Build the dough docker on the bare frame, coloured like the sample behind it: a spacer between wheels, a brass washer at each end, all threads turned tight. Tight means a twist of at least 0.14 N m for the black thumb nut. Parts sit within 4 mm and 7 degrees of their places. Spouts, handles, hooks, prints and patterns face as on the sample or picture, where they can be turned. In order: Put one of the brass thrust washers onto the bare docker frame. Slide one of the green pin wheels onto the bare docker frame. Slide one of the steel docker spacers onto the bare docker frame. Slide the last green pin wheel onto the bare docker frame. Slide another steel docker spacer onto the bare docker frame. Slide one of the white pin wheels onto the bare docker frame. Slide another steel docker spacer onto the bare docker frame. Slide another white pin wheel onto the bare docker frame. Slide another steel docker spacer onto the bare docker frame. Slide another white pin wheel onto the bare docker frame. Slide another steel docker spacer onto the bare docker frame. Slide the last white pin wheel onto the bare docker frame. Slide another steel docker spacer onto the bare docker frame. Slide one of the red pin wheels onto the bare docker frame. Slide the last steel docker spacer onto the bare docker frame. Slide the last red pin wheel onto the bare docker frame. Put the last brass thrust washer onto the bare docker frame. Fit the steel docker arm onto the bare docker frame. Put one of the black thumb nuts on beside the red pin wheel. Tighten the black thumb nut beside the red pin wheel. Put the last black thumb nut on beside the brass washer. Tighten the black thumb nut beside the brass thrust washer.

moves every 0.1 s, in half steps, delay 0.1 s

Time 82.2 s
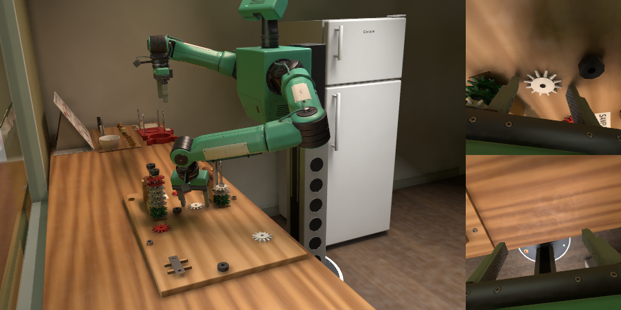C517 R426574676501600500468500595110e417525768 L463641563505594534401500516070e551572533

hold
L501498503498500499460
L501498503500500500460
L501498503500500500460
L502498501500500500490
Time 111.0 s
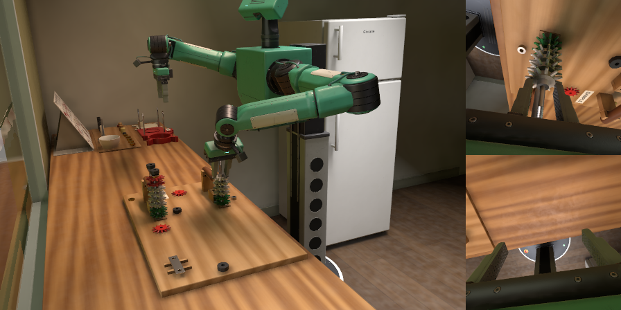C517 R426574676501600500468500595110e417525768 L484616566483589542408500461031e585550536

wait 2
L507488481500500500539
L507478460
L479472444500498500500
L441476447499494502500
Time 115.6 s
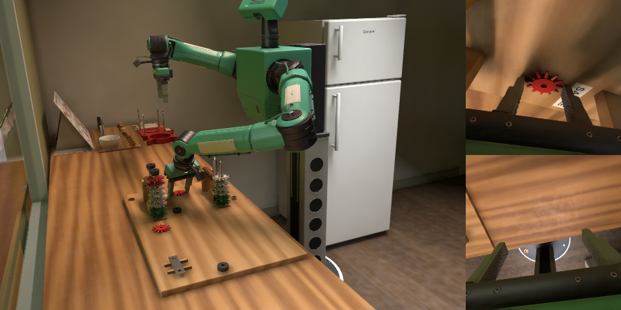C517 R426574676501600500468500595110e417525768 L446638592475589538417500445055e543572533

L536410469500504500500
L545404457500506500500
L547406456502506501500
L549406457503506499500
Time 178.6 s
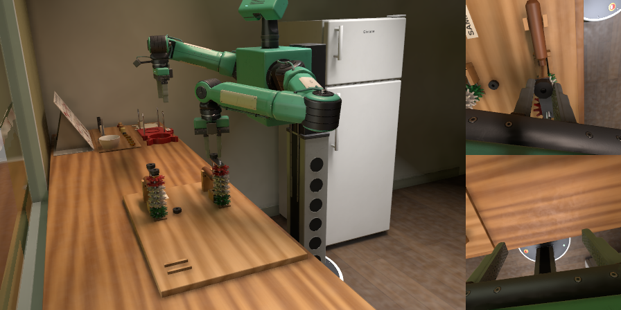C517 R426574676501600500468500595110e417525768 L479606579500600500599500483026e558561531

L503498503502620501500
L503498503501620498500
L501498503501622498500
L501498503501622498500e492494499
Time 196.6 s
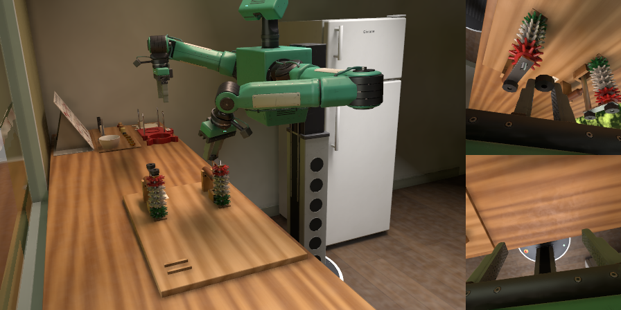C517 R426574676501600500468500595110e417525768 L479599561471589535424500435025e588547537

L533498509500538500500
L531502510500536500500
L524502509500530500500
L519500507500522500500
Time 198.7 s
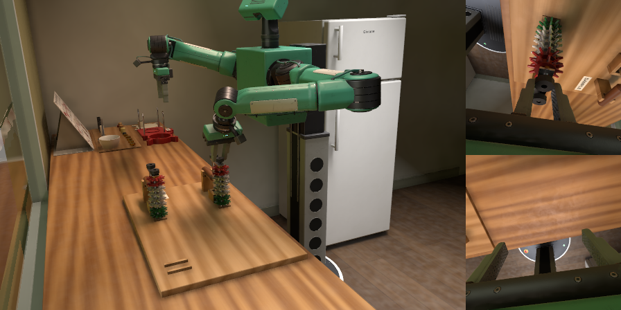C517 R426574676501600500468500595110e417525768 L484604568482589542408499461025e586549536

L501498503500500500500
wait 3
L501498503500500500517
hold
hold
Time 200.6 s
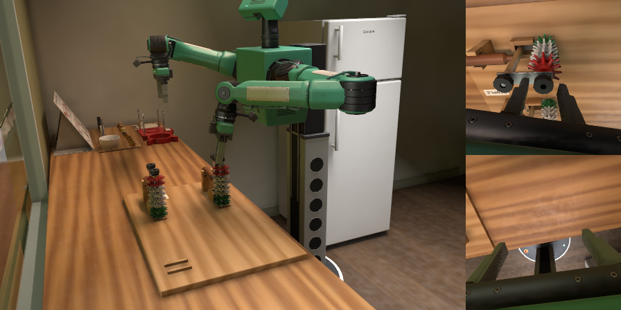C517 R426574676501600500468500595110e417525768 L483604565482598494531500405042e580552534

L506498502508400484500
L505498504511400487500
L505498504513400488500
L504496506514402491500e479502494
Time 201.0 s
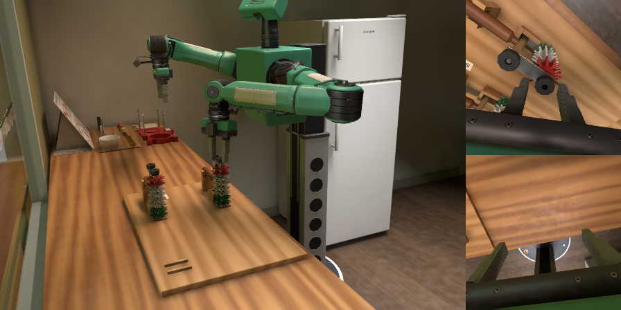C517 R426574676501600500468500595110e417525768 L484604565497600495586500449042e572556533

L504496506510432495500
L503496503
L503498503500494500500
L501498503
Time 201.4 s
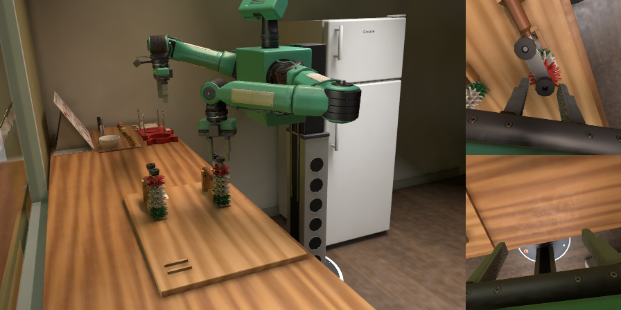C517 R426574676501600500468500595110e417525768 L485604565500600500597500477042e571555532

hold
hold
L503500503500500500500
L507502505500498500460
L507502505500498500460
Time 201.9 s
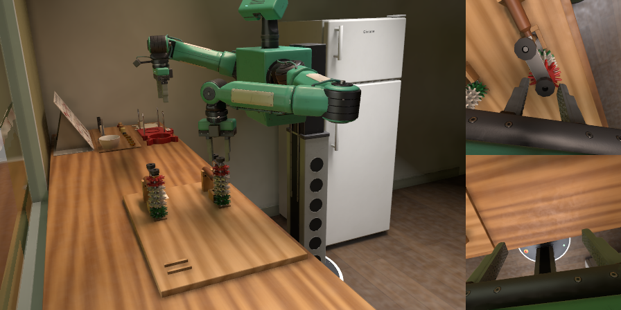C517 R426574676501600500468500595110e417525768 L485605565500600500598500478036e572555532

L503500503500498500464
hold
hold
hold
L503500503500548500500
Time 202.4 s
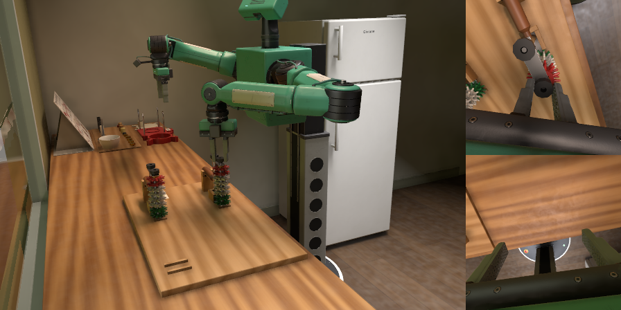C517 R426574676501600500468500595110e417525768 L485605565500600500598500479026e572555533

L503500503500594500500
L501500503503616499500
L501500503503618499500
L503500503503620499500
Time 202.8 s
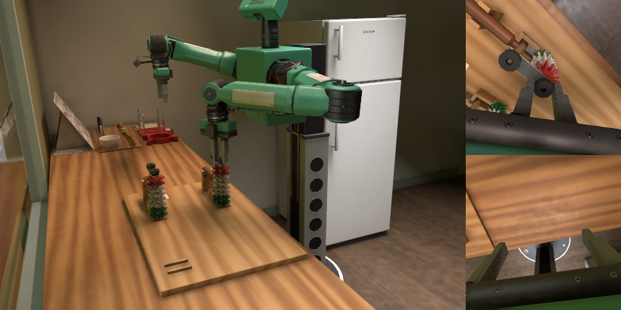C517 R426574676501600500468500595110e417525768 L485605566500600500566500425026e572555532

L503500503503620499500
L503500503503620499500
L501500503503618499500
L501500503503618499500
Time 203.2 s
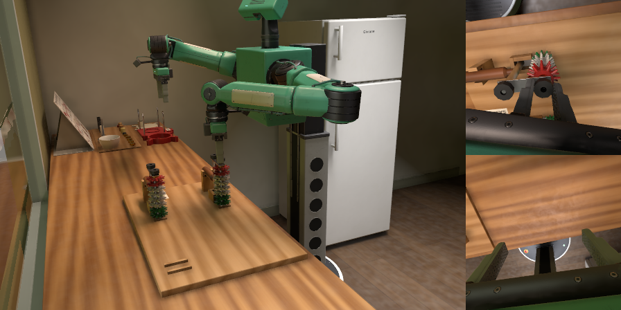C517 R426574676501600500468500595110e417525768 L485605566500600499487499401026e571556532

L504500501503620499500
L504500501504620500500
L504500501504618500500
L503500503503618497500
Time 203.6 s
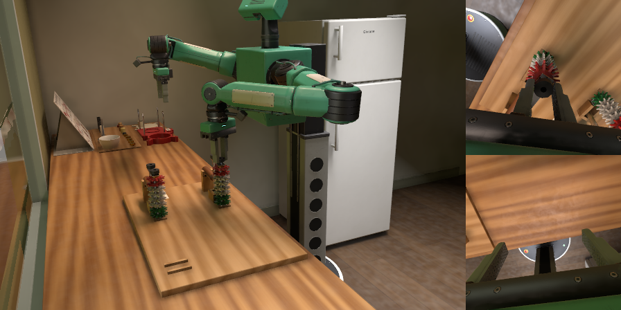C517 R426574676501600500468500595110e417525768 L485605566499600499417499444026e572556533

L503500503503618497500
L501500503503618497500e493496497
L504500501503618499500
L504500501501618498500
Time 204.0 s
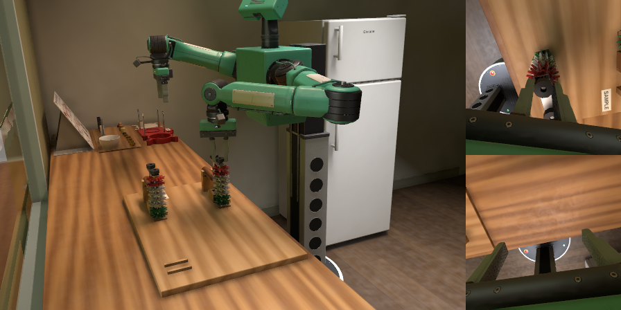C517 R426574676501600500468500595110e417525768 L485605566499600500403499525026e572555533

L504500501501618498500
L502500501501618498500
L502500501501618498500
L502500501501618498500
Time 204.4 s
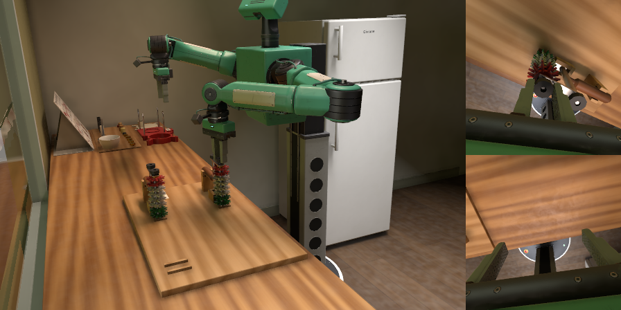C517 R426574676501600500468500595110e417525768 L485605566499600500454499589026e572555533

L503500503501612498500
L503500503499572497500
L501500503498528499500
hold
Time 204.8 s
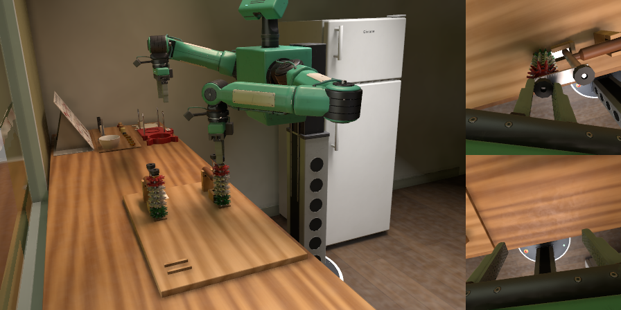C517 R426574676501600500468500595110e417525768 L485605566500600500516500599026e572555533

L501500503500500500500
hold
hold
L501498503500500500500
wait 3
L501498503500500500511
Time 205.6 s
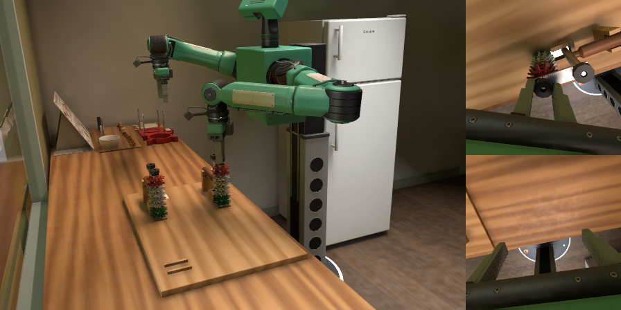C517 R426574676501600500468500595110e417525768 L485605566500600500517500599026e572555533

hold
hold
hold
L501498503500496500500
L501498503498460499500
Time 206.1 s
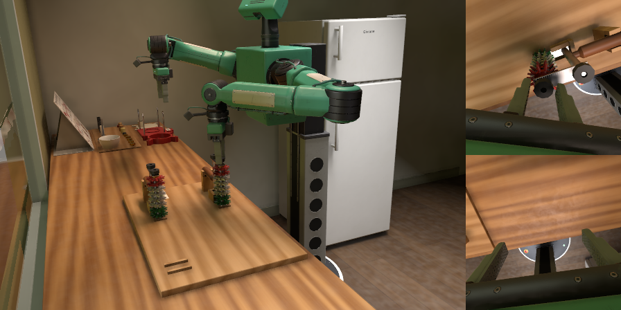C517 R426574676501600500468500595110e417525768 L485605566500600501517499599037e572555533

L501498503498414499500
L501498503497386501500
L501500503497380501500
L501498503498378499500
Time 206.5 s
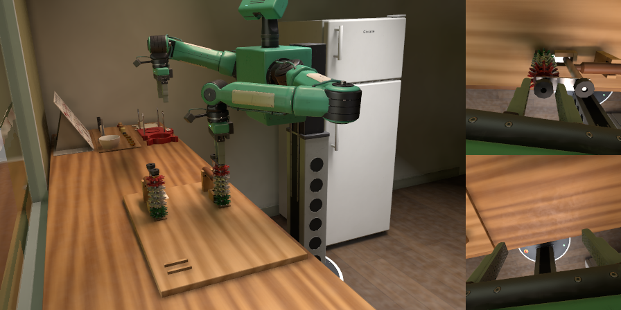C517 R426574676501600500468500595110e417525768 L485605566500600500457500590037e572556533

L501498503498378499500
L501498503497378501500
L501498503497380501500
L501498503498380499500
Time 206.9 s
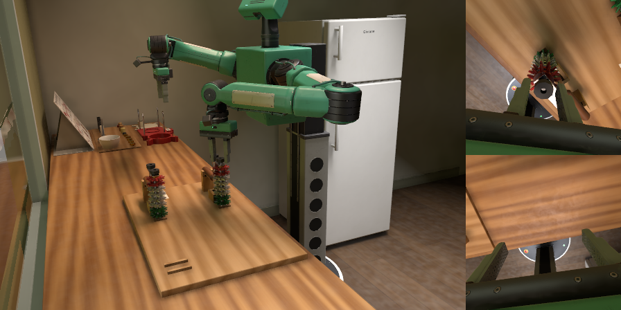C517 R426574676501600500468500595110e417525768 L485605566500600500403500525037e572556533

L501498503498378499500
L501498503497378501500
L501496503497378501500
L501498503497380501500
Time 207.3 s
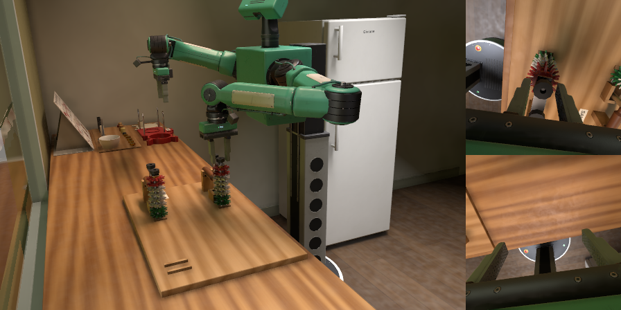C517 R426574676501600500468500595110e417525768 L485605565500600500418500442037e572556533

L501498503498380499500e493494497
L501498503498378499500
L501496503497378501500
L503498503497380501500
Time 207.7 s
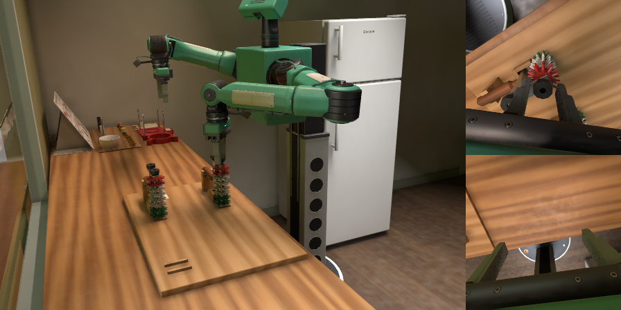C517 R426574676501600500468500595110e417525768 L485605566500600500492500400037e572555533

L503498503498380499500
L501498503498378499500
L499498502498378499500
L501498503497378501500
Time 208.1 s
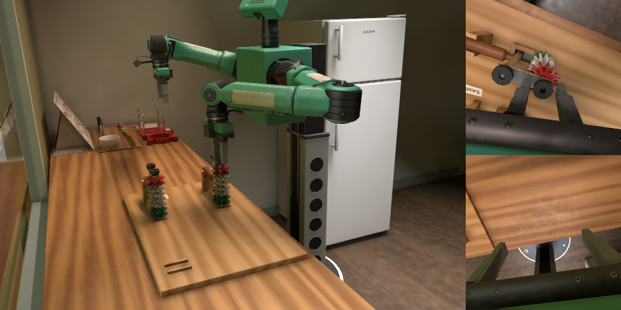C517 R426574676501600500468500595110e417525768 L485605566500600500571500429037e572556533

L501498503497380501500
L503498503498380499500
L501498503498378499500
L501498503498378499500
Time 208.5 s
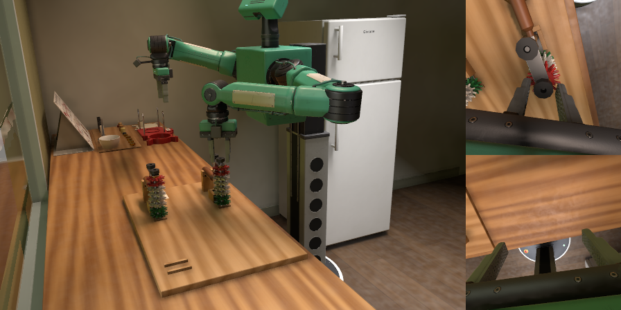C517 R426574676501600500468500595110e417525768 L485605566500600500600500508037e572556533

L501498503498382499463
L501498503498418499500
L501498503498464499500
hold
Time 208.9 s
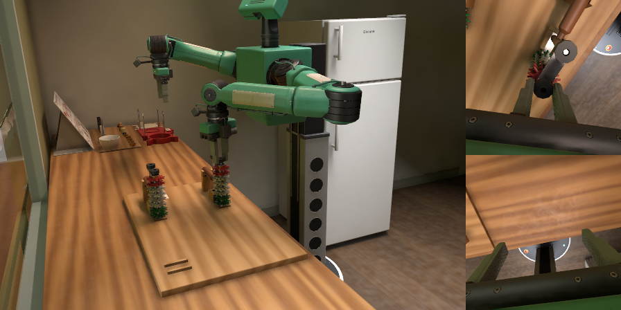C517 R426574676501600500468500595110e417525768 L485605566500600500572500570027e572556533

hold
hold
L501498503500548500500
L501498503500596500500
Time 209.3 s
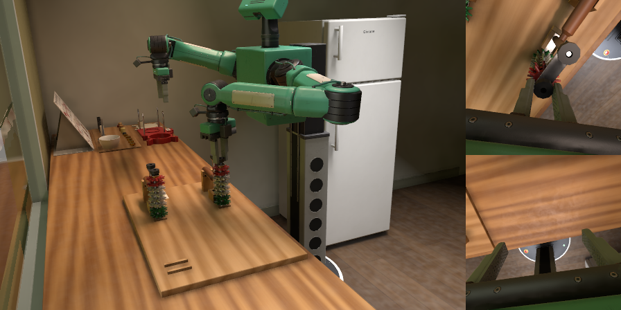C517 R426574676501600500468500595110e417525768 L485605566500600500579500561027e572556533

L501498503502620501500
L501498503502622501500
L501498503502622501500
L503498503503620499500
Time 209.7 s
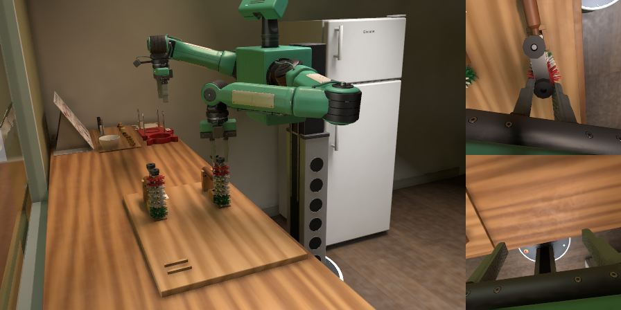C517 R426574676501600500468500595110e417525768 L485605565500600499598500480027e572556533

L503498503503620499500e499496497
L503498503503622499500
L503498503503622499500
L503498503503622499500
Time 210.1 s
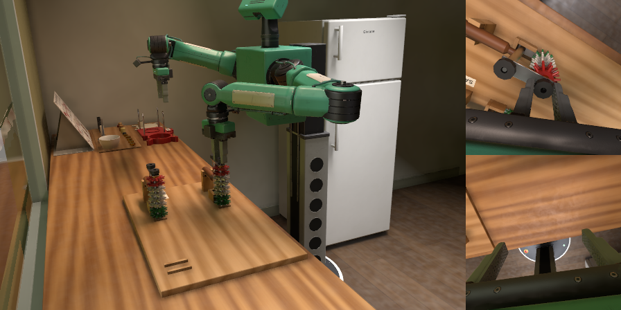C517 R426574676501600500468500595110e417525768 L485605566500600500548500412027e572556533

L501498503503622499500
L501498503503622499500
L501498503503620499500
L503498503503620499500
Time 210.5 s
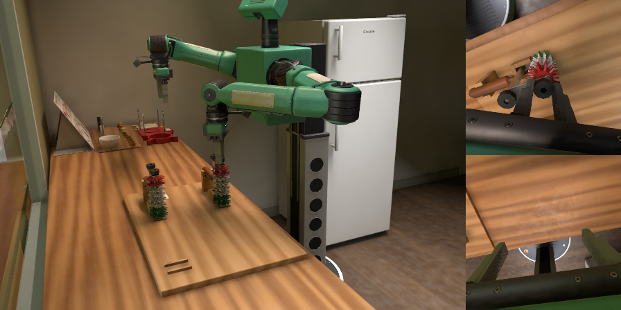C517 R426574676501600500468500595110e417525768 L485605566500600499464499407026e571556533

L503498503503622499500
L503498503503622499500
L503498503503622497500
L503498503503620497500
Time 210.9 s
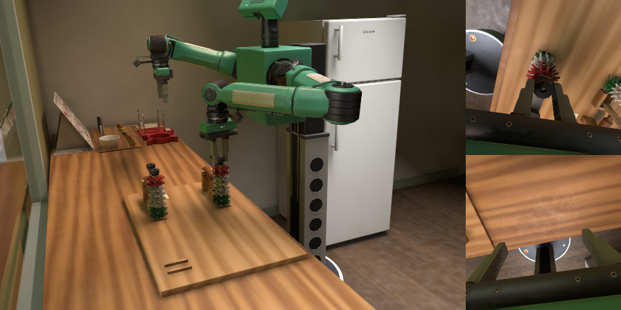C517 R426574676501600500468500595110e417525768 L485605566499600499405499468026e572556533

L504498501503620497500
L504498501503622497500e494496498
L504498501503622497500
L504498501501622498500
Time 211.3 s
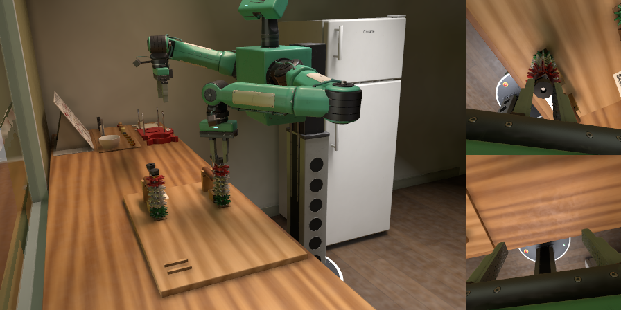C517 R426574676501600500468500595110e417525768 L485605566499600500414499551026e572555533

L503498503501622498500
L501498503501620498500
L501498503501620498500
L501498503501614498500
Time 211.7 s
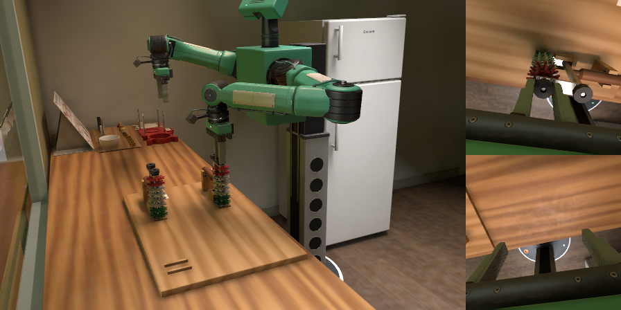C517 R426574676501600500468500595110e417525768 L485606566499600500483499599026e572556533

L503498503501574498500
L503498503498530499500
hold
L501498503500500500500
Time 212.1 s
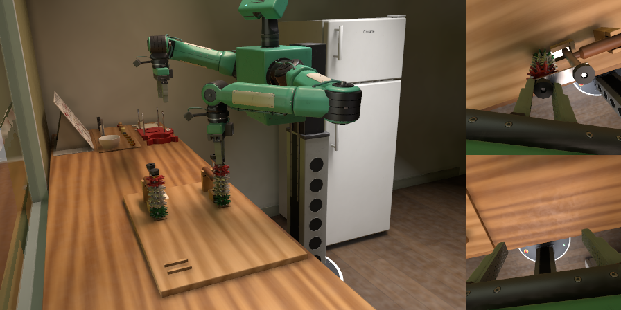C517 R426574676501600500468500595110e417525768 L485606566500600500517500599026e572556533

hold
hold
L501498503498500499511
hold
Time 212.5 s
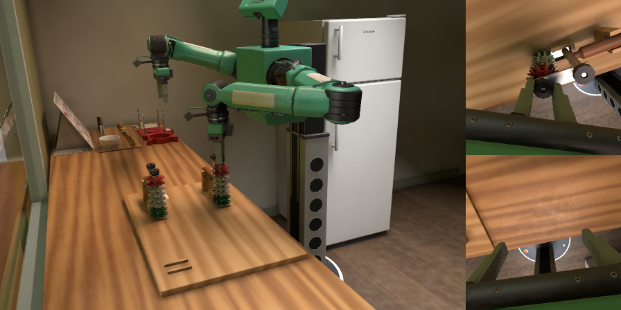C517 R426574676501600500468500595110e417525768 L485606566500600500517500599037e572556533

hold
hold
L501498503500492500500
L501498503500452500500
